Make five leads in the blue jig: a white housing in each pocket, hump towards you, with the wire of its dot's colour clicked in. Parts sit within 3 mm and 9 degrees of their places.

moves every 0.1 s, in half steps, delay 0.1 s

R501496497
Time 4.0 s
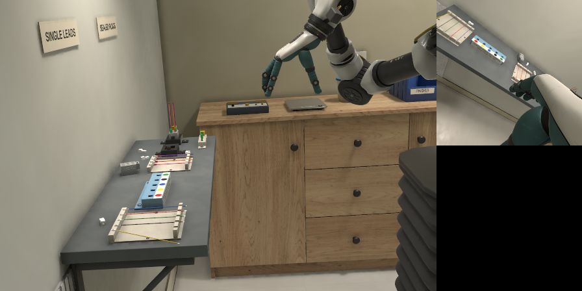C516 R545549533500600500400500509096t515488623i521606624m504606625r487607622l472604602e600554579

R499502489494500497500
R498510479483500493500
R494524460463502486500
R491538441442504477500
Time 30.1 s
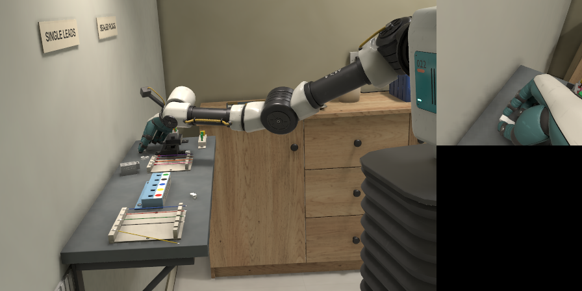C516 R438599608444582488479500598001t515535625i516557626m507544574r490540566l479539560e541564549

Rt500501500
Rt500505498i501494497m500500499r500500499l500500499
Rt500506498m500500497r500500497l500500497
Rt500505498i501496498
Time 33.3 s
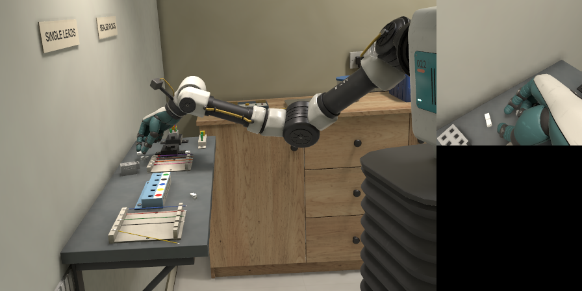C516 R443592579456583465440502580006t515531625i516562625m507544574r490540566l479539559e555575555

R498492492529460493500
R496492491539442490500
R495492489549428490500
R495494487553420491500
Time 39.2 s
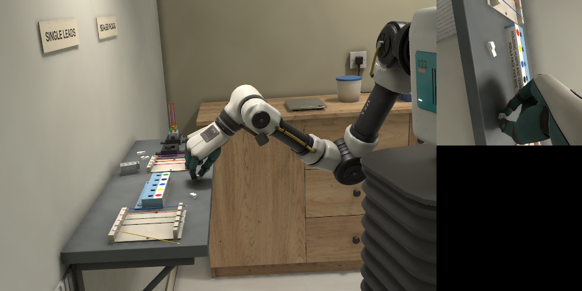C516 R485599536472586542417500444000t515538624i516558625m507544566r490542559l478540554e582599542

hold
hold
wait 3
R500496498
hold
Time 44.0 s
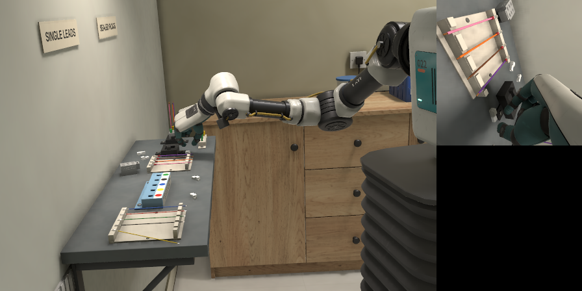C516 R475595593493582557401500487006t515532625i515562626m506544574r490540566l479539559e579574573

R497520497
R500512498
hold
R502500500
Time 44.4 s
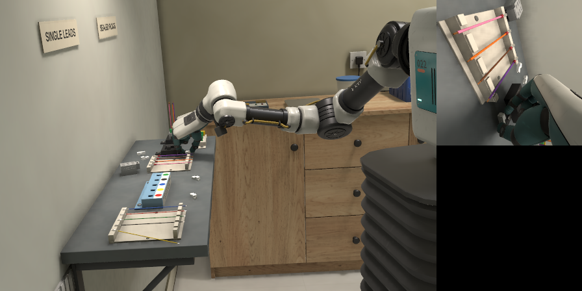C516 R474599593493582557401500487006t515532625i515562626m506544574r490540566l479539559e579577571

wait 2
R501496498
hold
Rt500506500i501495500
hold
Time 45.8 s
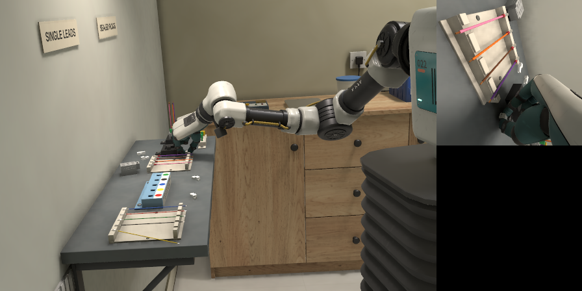C516 R474600593493582557401500487000t515537624i516558625m506544570r490540562l479540556e579577571

R502482491502500501500m500500497r500501498l500500498
R501470477507496502500t501504499i501496499l500501498
R502462448513492503500r500502499l500501499
R503458415517486502500r500501500
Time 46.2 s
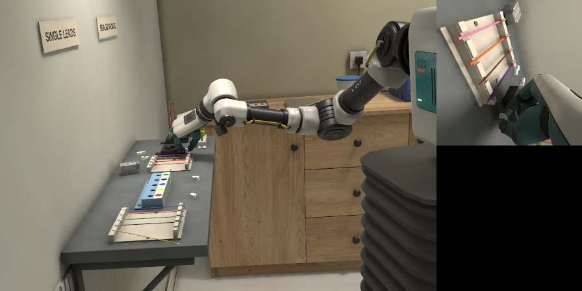C516 R474595589490579560401499484000t515537624i516557625m507544568r490541560l478541554e578579569

R507464387517484504500l500500501
R510472368514482505500
R516484358505482503500
R522496356498484500500
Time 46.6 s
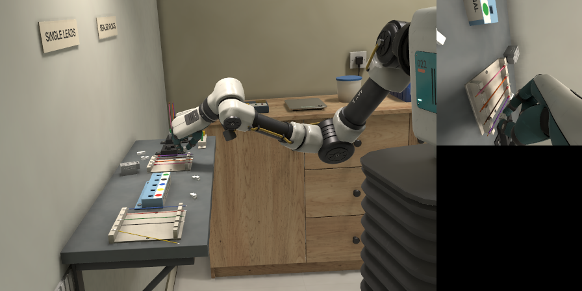C516 R475590564481574565404499473000t515537624i517557625m506544568r490541560l478541555e575592550

R526504357491484498500
R531514360489484497500t501505499i500495499
R532520372486486493500t501504499i500496499
R531526391488490493500
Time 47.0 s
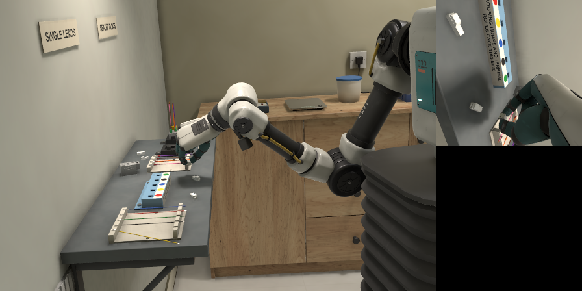C516 R481593537476578557407498463000t515537624i516557626m507544568r490541560l478541555e576602521

R522526422490492494500
R515524453495494495500
R509518477
R504512493498500499500
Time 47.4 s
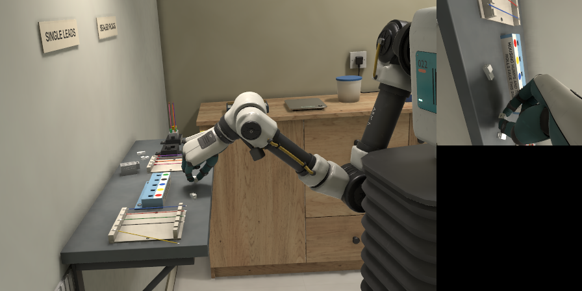C516 R484598526476581553409500459000t515537624i516557626m507544568r490541560l478541555e579604508

R501506498
hold
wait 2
Rt500503499i500497499
Rt500501500i500499500
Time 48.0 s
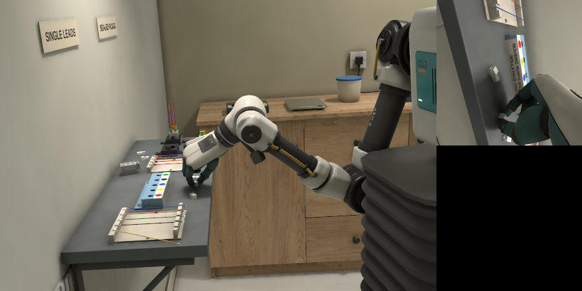C516 R484599526477582552409500460000t515537624i516557626m507544568r490541560l478541555e579604508

Rt500499500i500501500
Rt500497500i500503500
Rt500496500i499504500
hold
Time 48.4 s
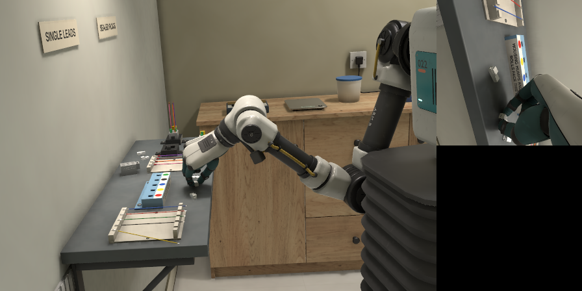C516 R484599526477582552409500460002t515535624i516559626m507544568r490541560l478541555e579604508

Rm500500502r500500502l500500502
Rt500499500m500500505
Rm500500505r500500502
Rm500499503r500500502l500500502
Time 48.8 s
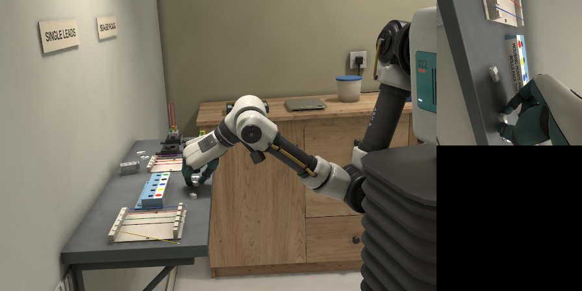C516 R484599526477582552409500460006t515532624i515562626m507544571r490541562l478541557e579604508

Rm500500502r500500502
Rr500500502
Rl501499501
Rr500499501
Rr500499501
Rl500499501
R502492500
R502488500
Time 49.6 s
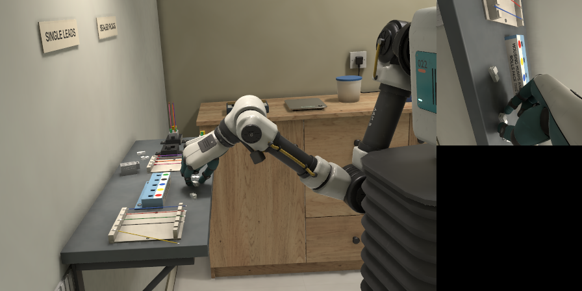C516 R484599526477582552409500460006t515532624i515562626m507544574r490540566l478539560e579604508

R493478512499506502500
R481470530497514505500
R462464555494526508500
R443466578486540510500
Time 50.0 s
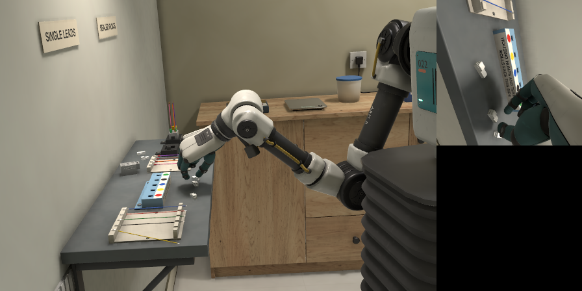C516 R480595531479582553405496468006t515532624i515562626m507544574r490540566l478539560e574602514

R428468600479550514500
R419474613469554518500
R416478620460558522500
R419482621452560524500
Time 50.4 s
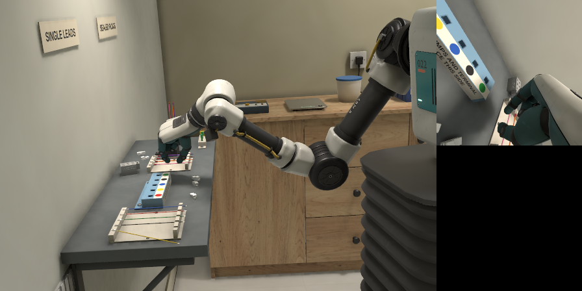C516 R465591552488590541401484505006t515532624i515562626m507544574r490540566l478539560e561592533

R425486622445560528500
R431490622439560530500
R443496619435560530500
R452498613432560533500
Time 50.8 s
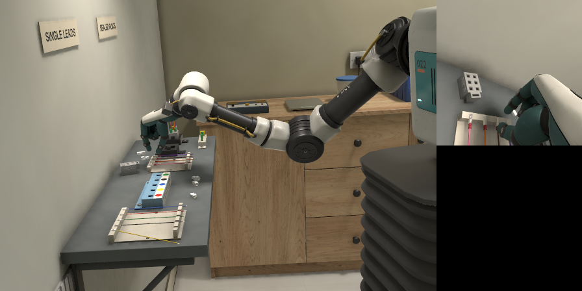C516 R450590576481598509417479552006t515532624i515562626m507544574r490540566l478539560e553579547

R464500602434558533500
R473500589437554530500
R482500566451542525500
R488500544466530519500
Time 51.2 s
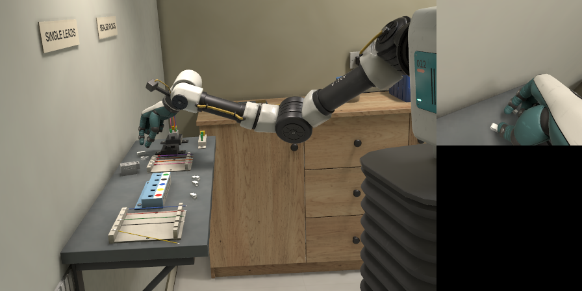C516 R443590593460589479445495583006t515532624i515562626m507544574r490540566l478539560e550570555

R495500522480516511500
R500498510491508506500
R502496501
hold
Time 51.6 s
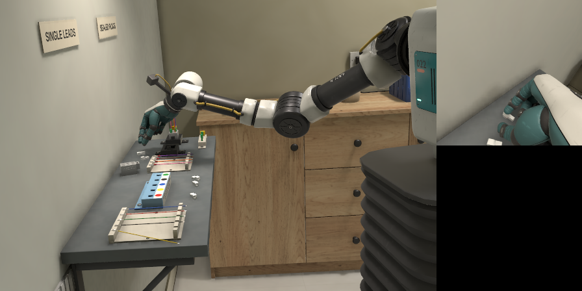C516 R442590596453585474451500587006t515532624i515562626m507544574r490540566l478539560e550569556

hold
hold
hold
R503496495
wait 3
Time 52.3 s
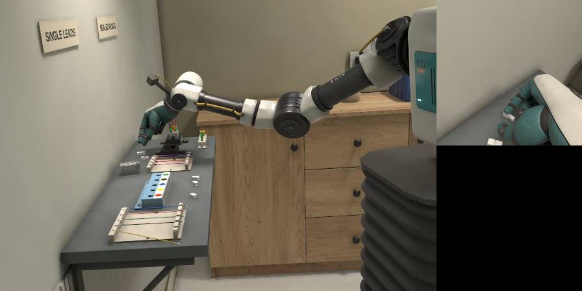C516 R442590596453585474451500587006t515532624i515562626m507544574r490540566l478539560e550569556

R501504504
R498512509
R496522509
R496524507
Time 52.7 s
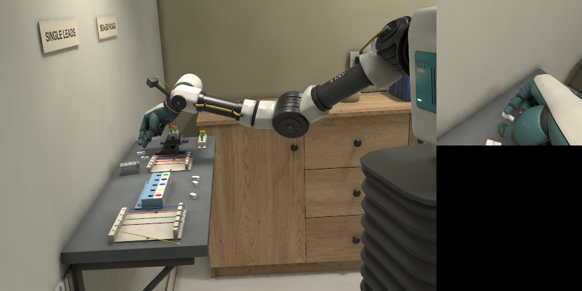C516 R441593597453585474451500587006t515532624i515562626m507544574r490540566l478539560e549568555

R499520504
R502512501
R504506499
R504502499
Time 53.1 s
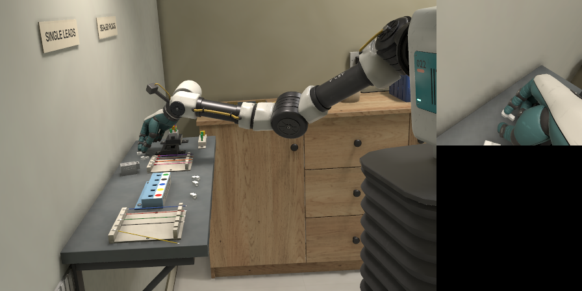C516 R440597598453585474451500587006t515532624i515562626m507544574r490540566l478539560e548569555

hold
Ri500500499
R502498500
R502498501
R501496504
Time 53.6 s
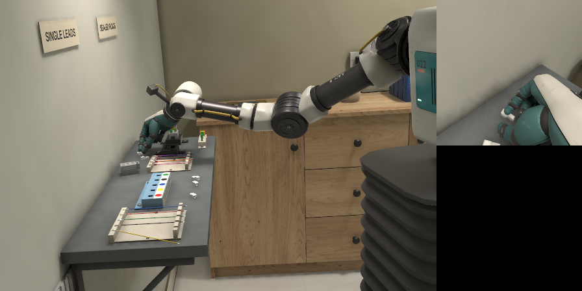C516 R440597599453585474451500587005t515532624i516561625m507544574r490540566l478539560e548568554

R501496504i500502501
R501496504
R503496503i499502501
R503494503
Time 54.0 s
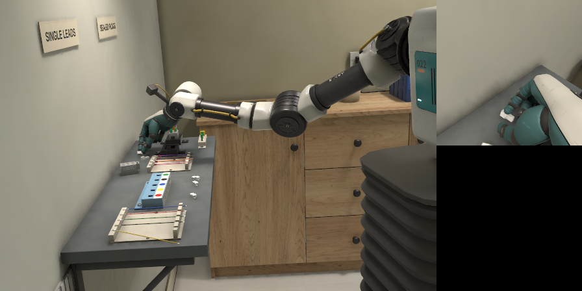C516 R440598600454585474451500587006t515532624i516562626m507544574r490540566l478539560e547567554

R503496505i500499500
R501496506
R501496506
R501494504
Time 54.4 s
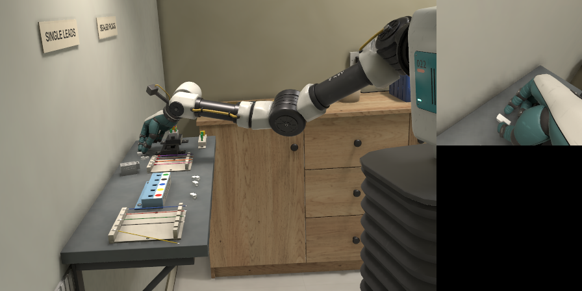C516 R440598601453585474451500587006t515532624i515562626m507544574r490540566l478539560e546566554

R503494503
R502488501
R504482499
R504472499
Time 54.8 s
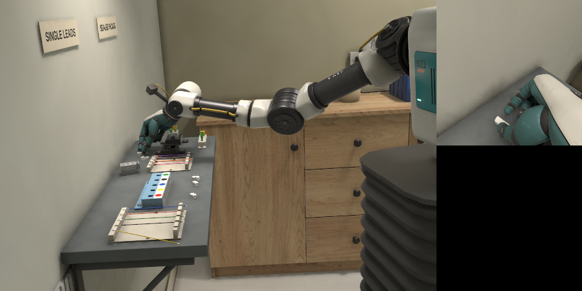C516 R439597602453585474451500587006t515532624i515562626m507544574r490540566l478539560e546565555

R504468499
R503474497
hold
hold
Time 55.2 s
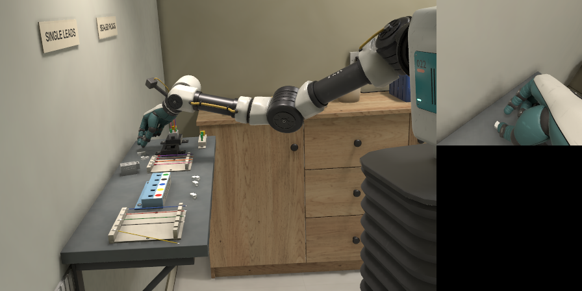C516 R439593602453585474451500587006t515532624i515562626m507544574r490540566l478539560e546565555

hold
R504500491501506498500
R504504484501514496500
R502510477501520496500
R502512477503522497500
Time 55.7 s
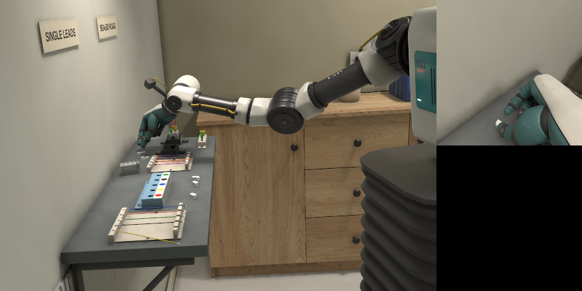C516 R440594600454586477457500590006t515532624i515562626m507544574r490540566l478539560e545566553

R503514481503514497500
R504510491
R503506497500502500500
R504502499
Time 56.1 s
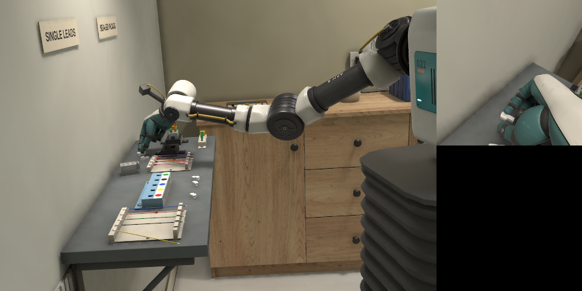C516 R440597598453587482464500593006t515532624i515562626m507544574r490540566l478539560e545568550

R504500499
hold
hold
R502496501
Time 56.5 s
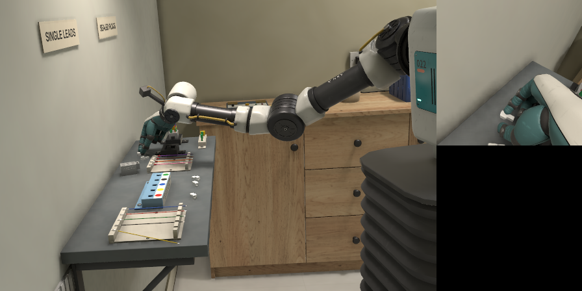C516 R440598598453587483465500594006t515532624i515562626m507544574r490540566l478539560e545569550

Ri500501500
R502496501
R502498501
R501498504
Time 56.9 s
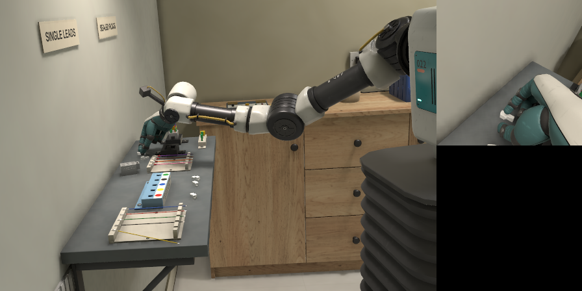C516 R440598599453587483465500594006t515532624i516562626m507544574r490540566l478539560e545568550

R501496504i499500499
R503496503
R503496503
R503496503i500500501
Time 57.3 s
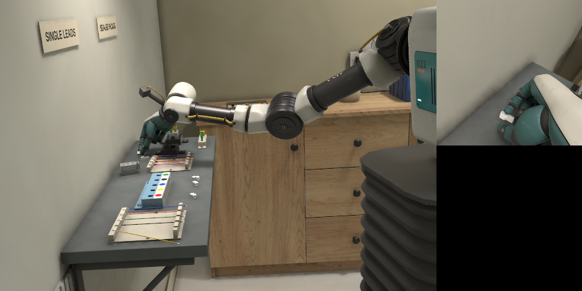C516 R439598600453587483465500594006t515532624i515562625m507544574r490540566l478539560e544567550

R501496504
R503496503
R503494503
R501490506
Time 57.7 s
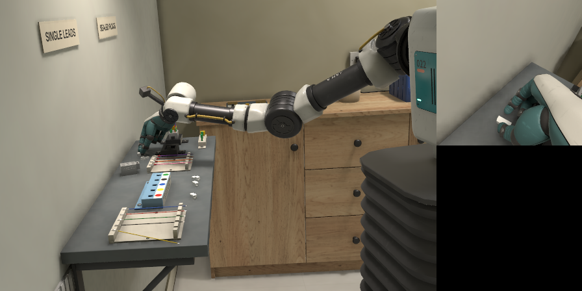C516 R439599601453587483465500594006t515532624i515562626m507544574r490540566l478539560e544566550

R501484506
R502478501
R502476493
R501476487
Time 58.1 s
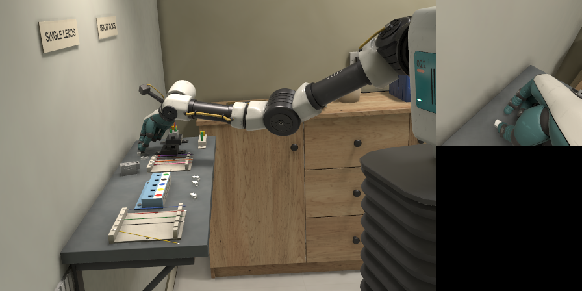C516 R439596602453587483465500594006t515532624i515562626m507544574r490540566l478539560e543565550

R499482486
R501488487
R502492491
R503492495
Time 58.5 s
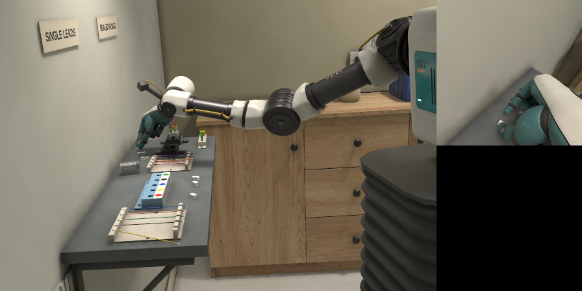C516 R438594600453587483465500594006t515532624i515562626m507544574r490540566l478539560e543565550

hold
hold
hold
R505500495
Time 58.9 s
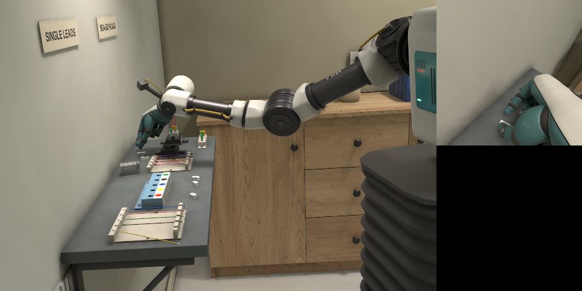C516 R438593600453587483465500594006t515532624i515562626m507544574r490540566l478539560e543565550

R508506490
R509512487500502500500
R509514487
R508512492
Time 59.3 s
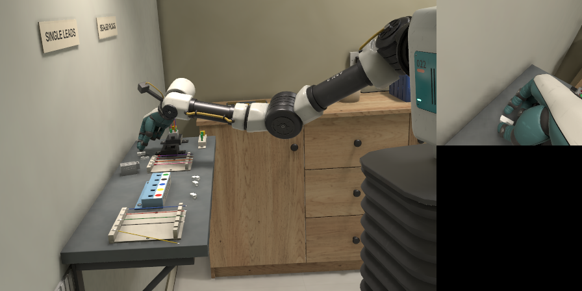C516 R439596598453587483466500594006t515532624i515562626m507544574r490540566l478539560e544568550

R505510495
hold
R503500497
hold
